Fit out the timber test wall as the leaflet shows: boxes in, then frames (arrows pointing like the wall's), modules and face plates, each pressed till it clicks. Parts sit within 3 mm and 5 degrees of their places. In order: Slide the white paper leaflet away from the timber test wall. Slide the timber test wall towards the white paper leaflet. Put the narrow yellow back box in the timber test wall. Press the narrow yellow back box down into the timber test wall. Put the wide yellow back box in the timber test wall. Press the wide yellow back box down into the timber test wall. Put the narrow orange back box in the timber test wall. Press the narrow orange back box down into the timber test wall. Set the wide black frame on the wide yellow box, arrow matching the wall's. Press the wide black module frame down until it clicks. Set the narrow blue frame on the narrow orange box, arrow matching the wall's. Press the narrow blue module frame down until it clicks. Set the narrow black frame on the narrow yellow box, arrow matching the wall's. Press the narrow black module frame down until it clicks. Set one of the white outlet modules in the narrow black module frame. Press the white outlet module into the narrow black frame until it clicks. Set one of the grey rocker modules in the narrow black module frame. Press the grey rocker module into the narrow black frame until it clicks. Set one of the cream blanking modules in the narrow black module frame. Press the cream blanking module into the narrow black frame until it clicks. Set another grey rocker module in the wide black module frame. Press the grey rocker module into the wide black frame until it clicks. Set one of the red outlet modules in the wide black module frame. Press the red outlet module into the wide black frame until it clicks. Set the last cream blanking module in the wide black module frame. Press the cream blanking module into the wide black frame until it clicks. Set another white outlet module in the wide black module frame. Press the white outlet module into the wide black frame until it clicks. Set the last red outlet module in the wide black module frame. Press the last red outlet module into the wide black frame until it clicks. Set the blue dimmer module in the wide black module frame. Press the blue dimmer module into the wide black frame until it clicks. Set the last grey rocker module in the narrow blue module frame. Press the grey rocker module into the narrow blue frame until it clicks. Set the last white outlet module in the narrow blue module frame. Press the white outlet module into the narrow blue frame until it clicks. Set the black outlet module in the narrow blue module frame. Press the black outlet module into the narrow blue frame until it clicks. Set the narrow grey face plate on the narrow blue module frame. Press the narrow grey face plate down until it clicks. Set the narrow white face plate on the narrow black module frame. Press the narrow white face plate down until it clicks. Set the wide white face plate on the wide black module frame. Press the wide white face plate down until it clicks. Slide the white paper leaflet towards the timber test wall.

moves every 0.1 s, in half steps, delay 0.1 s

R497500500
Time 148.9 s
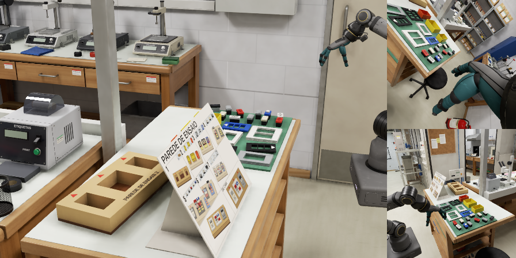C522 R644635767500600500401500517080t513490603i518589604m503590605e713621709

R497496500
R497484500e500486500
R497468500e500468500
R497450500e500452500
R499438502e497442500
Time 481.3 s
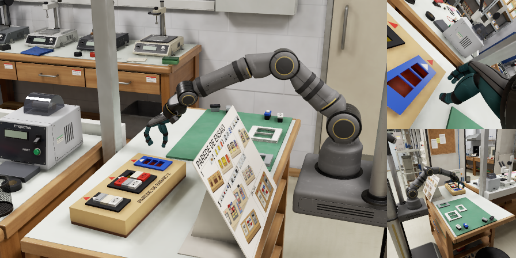C522 R470670649499600501409499541036t513514604i518564605m503564605e567599632

R615506622
R615506622498496499500
R615506622
R615506622501496498500
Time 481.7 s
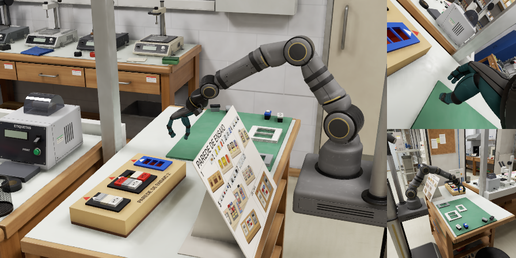C522 R491672670499600500408499540036t513514604i518564605m503564605e583589642

R613506624
R613506624500496497500
R613506624498496499500
R615506622498496499500
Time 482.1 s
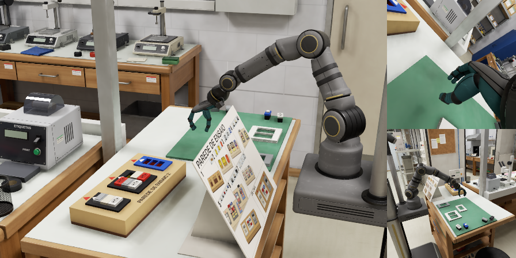C522 R507673687500600501408499538036t513514604i518564605m503564605e593588649

R616506623e589520565
R616506623500496500500
R615506625
R615506625500496500500
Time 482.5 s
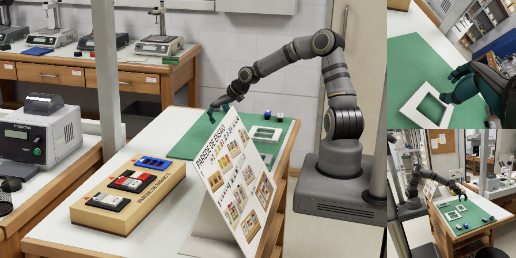C522 R525674706500600500407500536036t513514604i518564605m503564605e607590659

R615508622
R615508622
R615508622500498500500
R615506622
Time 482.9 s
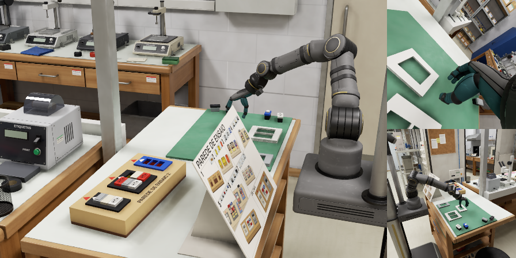C522 R546675729499600500406499534036t513514604i518564605m503564605e622599669

R613506621500496500500
R613506621
R608508617
R597508603500498497500
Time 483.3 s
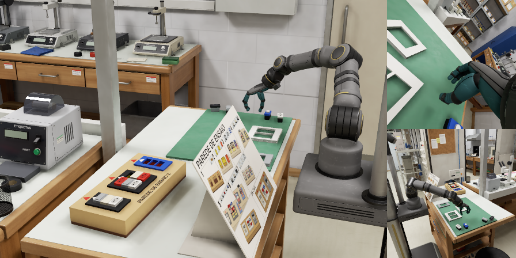C522 R563676746499600500405499533036t513514604i518564605m503564605e627607674

R581508584
R557512560
R535514539
R518514522
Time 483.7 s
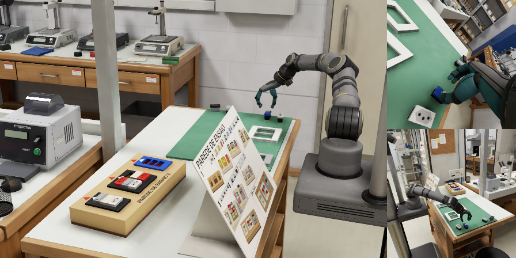C522 R576677759500600499405500532036t513514604i518564605m503564605e627618680

R508512512
hold
hold
hold
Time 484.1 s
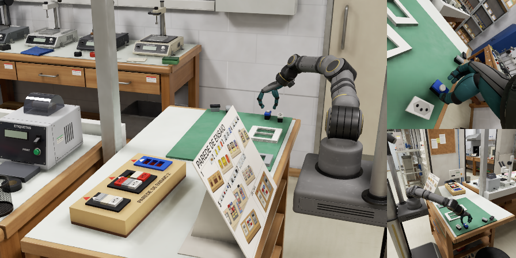C522 R578679761500600500405500532036t513514604i518564605m503564605e626621682

hold
hold
hold
R497500497
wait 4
R497508500
R498516499502502501500
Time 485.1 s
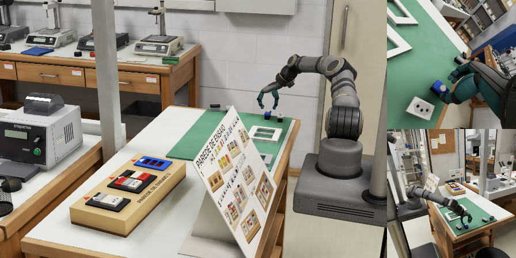C522 R578679761500600500405500532036t513514604i518564605m503564605e626621682

R498526499
R500530500
R498528499
R497522500t500501500i500497500m500497500
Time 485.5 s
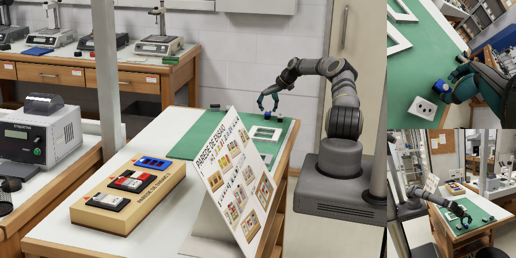C522 R578683761500600500406500533036t513514604i518564605m503564605e627622682

R498514499t500507500i500492500m500492500
Rt500511500i500495500
R500504500i500495500
Rt500503500i500495500m500496500
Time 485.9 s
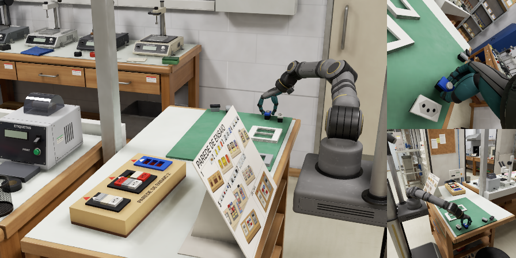C522 R578686761500600500405500533025t513520604i518558605m503557605e627623682

Rt500499500i500499500m500499500
Rt500504499i500497499m500498499
Rt500509497i500496498m500497498
R498500499t501510497i500495498
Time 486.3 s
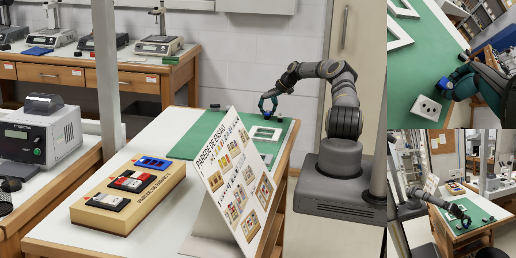C522 R578686761500600500405500533021t513522604i518556605m503556605e627623682

Rt501510497i500494498m500496499
hold
R497490500t500509498
R498478499
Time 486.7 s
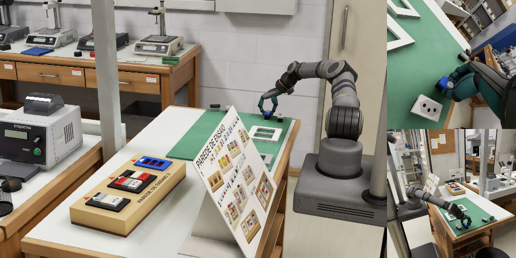C522 R578686761500600500405500533019t513524604i518555605m503555605e627623682

R498460499
R498446499
R500442500
R498448499
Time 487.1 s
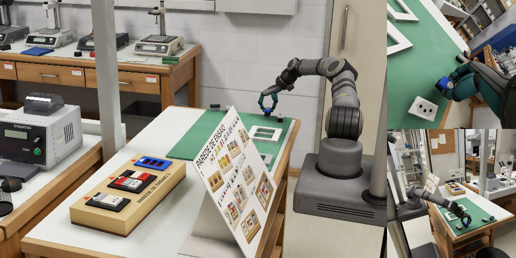C522 R578680761500600500405499533019t513524604i518555605m503555605e627620681

R498464499
hold
hold
hold
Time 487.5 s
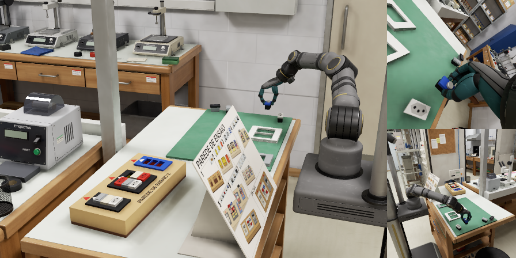C522 R577674761500600500405500533019t513524604i518555605m503555605e626618681

hold
B500504500
B499516500
R498498499 B498533500
B497547499
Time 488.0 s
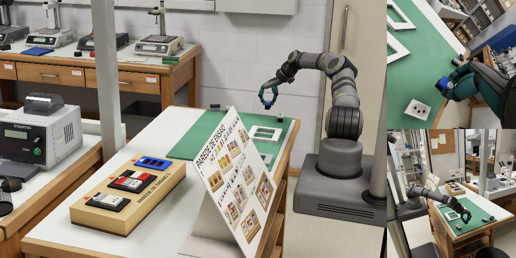C522 R577675758500600500405500533019t513524604i518555605m503555605e625618675

B497552499
B498547499
B498535500
B499518500
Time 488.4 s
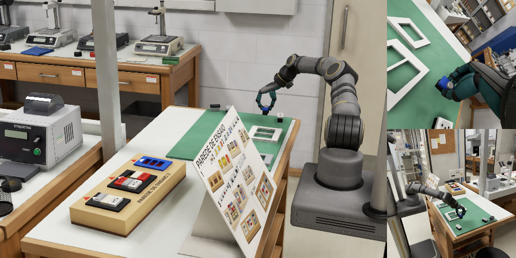C522 R572674740500600501406499533019t513524604i518555605m503555605e620619661

hold
hold
hold
hold
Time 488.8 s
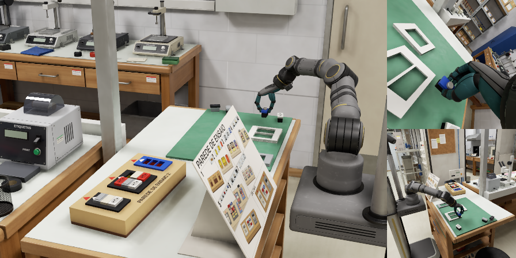C522 R571674737500600500406500533019t513524604i518555605m503555605e619619656

R484498482
R467498465
R438494434
R415492408
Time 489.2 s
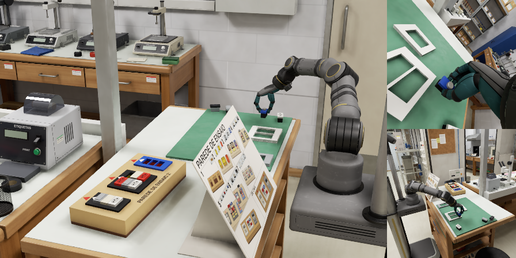C522 R568674734500600500406500533019t513524604i518555605m503555605e620615654

R398492388500502500500
R388492378
R386492374500502500500
R385490372
